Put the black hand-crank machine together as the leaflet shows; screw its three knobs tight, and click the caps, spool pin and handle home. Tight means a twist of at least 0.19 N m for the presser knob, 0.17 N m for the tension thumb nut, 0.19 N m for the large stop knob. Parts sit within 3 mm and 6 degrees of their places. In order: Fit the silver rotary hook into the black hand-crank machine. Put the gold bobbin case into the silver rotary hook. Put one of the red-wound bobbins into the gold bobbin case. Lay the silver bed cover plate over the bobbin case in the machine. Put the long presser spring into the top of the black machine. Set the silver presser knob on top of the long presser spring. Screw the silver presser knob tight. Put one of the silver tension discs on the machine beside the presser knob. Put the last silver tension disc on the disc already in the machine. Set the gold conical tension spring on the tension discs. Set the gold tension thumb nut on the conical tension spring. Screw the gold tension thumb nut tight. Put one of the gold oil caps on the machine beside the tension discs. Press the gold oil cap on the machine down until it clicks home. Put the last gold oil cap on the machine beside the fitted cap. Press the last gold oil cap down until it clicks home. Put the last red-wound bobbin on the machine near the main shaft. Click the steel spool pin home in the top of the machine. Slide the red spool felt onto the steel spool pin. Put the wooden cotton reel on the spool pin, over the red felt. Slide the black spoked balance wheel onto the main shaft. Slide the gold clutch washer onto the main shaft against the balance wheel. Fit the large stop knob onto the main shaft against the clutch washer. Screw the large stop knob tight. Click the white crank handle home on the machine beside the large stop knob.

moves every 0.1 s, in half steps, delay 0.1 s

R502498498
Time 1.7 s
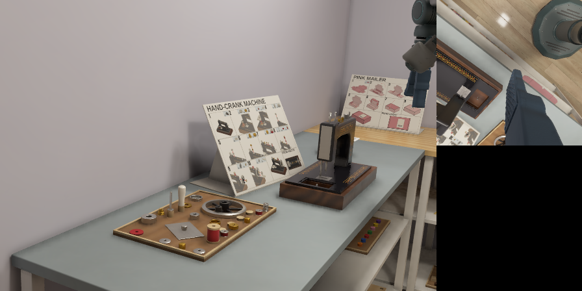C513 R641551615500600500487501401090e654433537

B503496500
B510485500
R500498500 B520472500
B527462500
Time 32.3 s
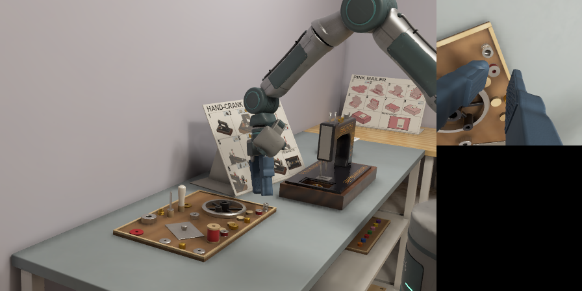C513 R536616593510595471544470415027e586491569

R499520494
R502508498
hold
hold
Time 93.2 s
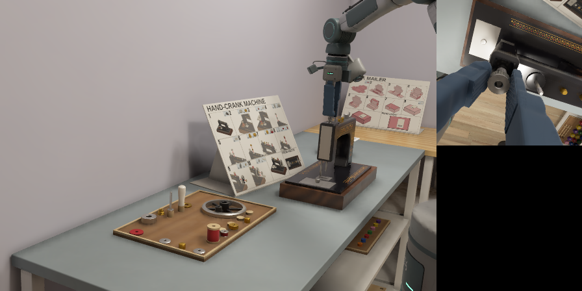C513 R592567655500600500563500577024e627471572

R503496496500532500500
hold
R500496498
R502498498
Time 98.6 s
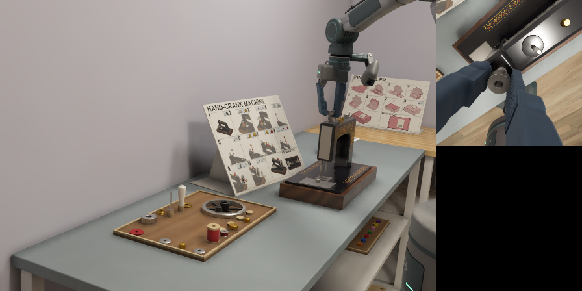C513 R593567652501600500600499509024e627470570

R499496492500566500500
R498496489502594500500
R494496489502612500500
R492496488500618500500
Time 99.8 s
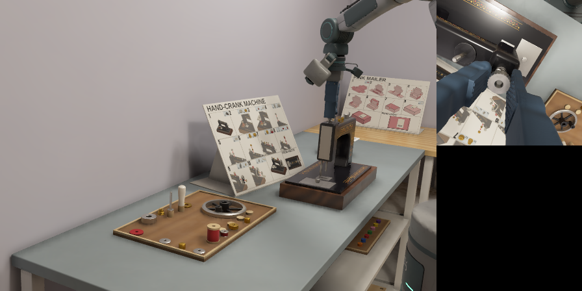C513 R588567650501600500447500415024e625470569

R492496509502618500500
R494496509502618500500
R496496510502618500500
R500496510502618500500
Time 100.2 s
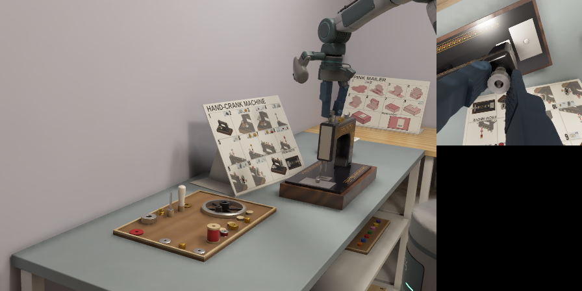C513 R587567652500600500401500484024e625471571

R502496511502620500500
R505496509502620500500
R507496507500618498500
R509496506500618498500
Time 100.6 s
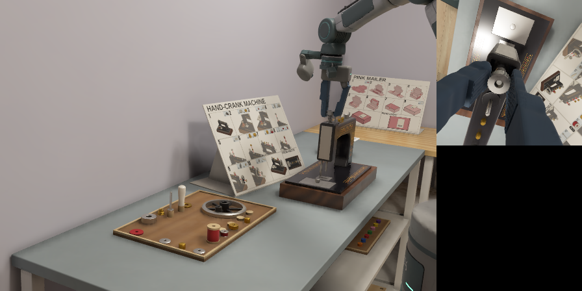C513 R587567654500600500423500564024e625472573

R510496504500618498500
R510496502502620500500
R510496500502620500500
R511496496500620500500
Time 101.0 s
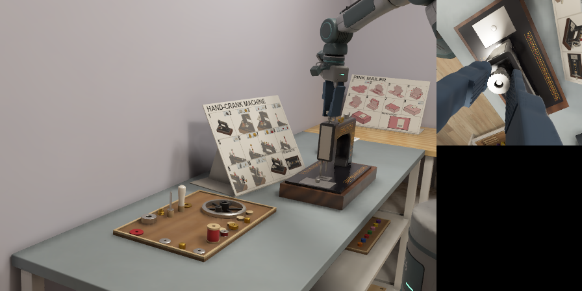C513 R590567655500600500497500600024e626471573

R511496494500618498500
R510496491500618498500
R507496493500594500500
R503496494500550500500
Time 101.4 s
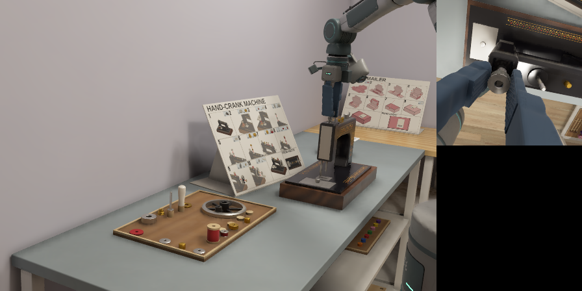C513 R592567654500600500571500570024e627471572

hold
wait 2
R502498498500500500500
hold
hold
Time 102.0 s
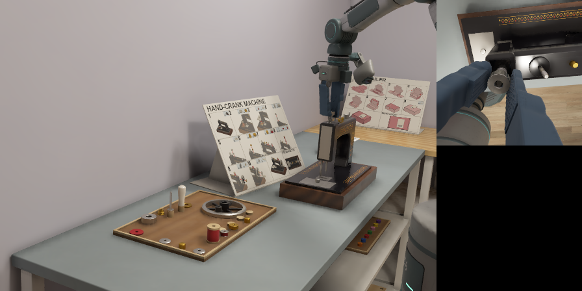C513 R592567654500600500579500561024e627471572

hold
R502498498500500500500
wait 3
R502498498500500500511
R500496498500502500500
hold
hold
R500498498502496500500
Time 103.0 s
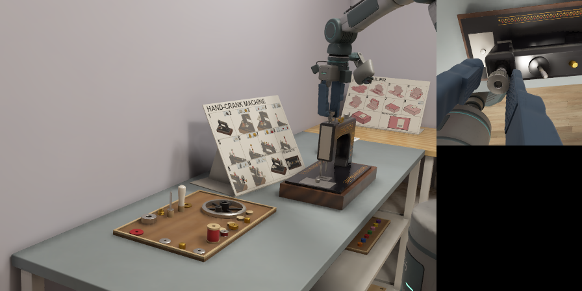C513 R592567654500600500580500561035e627471572

R502498502502474500500
R501496506500448500500
R497498508500416500500
R491498507500392502500
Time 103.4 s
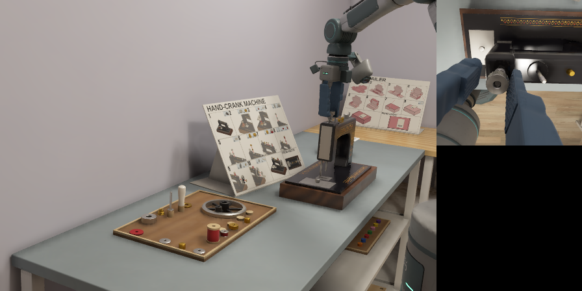C513 R592567655500600500561500579035e626471573

R486496502500380502500
R484496499500378500500
R485498495502378500500
R487498492502380502500
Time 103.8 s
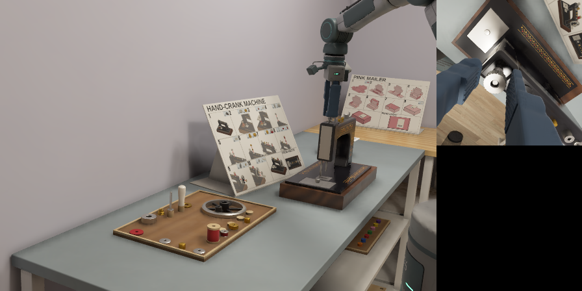C513 R588567656501600500480500598035e625472574

R490496488500380502500
R490496486500378502500
R492498485500378500500
R497498481500378500500
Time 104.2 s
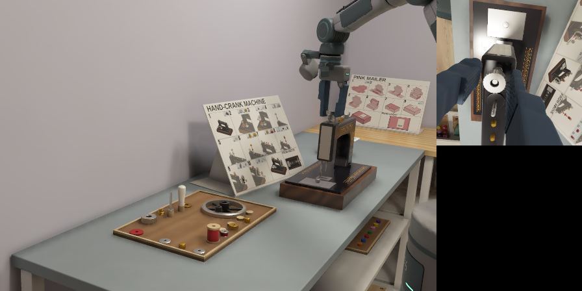C513 R586567654500600500411500546035e624472572

R501498480500380502500
R503496480500380502500
R507496483500378502500
R511496484500378500500
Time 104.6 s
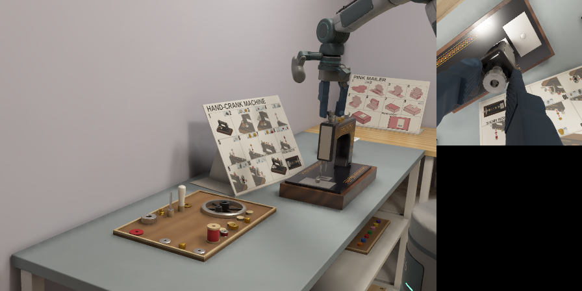C513 R586567651500600500408500461035e625470570

R514498486500380500500
R516496488500380500500
R517496493500378500500
R517498495500378500500
